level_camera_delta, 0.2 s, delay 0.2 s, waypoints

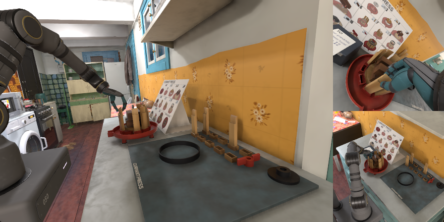R -245 136 783, 6 100 3, 100 -6 2, 13, tips 13 27 104, 18 53 105, 4 53 105. Base. Camera 282, -2 20 98, 100 8 0

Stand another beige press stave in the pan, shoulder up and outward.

R500486501500500500503t500498500i500501500m500501500 B500499500
